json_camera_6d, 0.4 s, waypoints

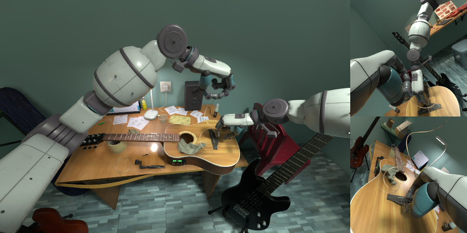R 241 97 657, -19 69 70, -89 -42 17, 7, tips 22 39 153, 24 77 154, 8 54 93. L 160 -71 478, 27 72 64, -96 26 11, 0, tips 24 -49 134, 28 -66 135, 9 -55 81. Base. Head -6 40. Camera 638, 0 -76 -64
{"right": {"position": [0.241, 0.097, 0.657], "rotation": [-0.417, 0.590, -0.691, -0.889, -0.424, 0.174], "gripper": 0.007, "thumb": [0.022, 0.039, 0.153], "index": [0.024, 0.077, 0.154], "middle": [0.008, 0.054, 0.093]}, "left": {"position": [0.160, -0.071, 0.478], "rotation": [0.089, 0.646, -0.758, -0.958, 0.264, 0.112], "gripper": 0.000, "thumb": [0.024, -0.049, 0.134], "index": [0.028, -0.066, 0.135], "middle": [0.009, -0.055, 0.081]}, "base": [0.000, 0.000, 0.000], "head": [-0.100, 0.700]}

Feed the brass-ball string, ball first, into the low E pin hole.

{"right": {"position": [0.241, 0.097, 0.657], "rotation": [-0.417, 0.590, -0.691, -0.889, -0.424, 0.174], "gripper": 0.006, "thumb": [0.022, 0.039, 0.153], "index": [0.024, 0.078, 0.155], "middle": [0.008, 0.054, 0.093]}, "left": {"position": [0.161, -0.073, 0.477], "rotation": [0.093, 0.645, -0.758, -0.957, 0.268, 0.111], "gripper": 0.000, "thumb": [0.024, -0.053, 0.132], "index": [0.029, -0.062, 0.134], "middle": [0.009, -0.055, 0.081]}, "base": [0.001, 0.000, 0.001], "head": [-0.113, 0.700]}
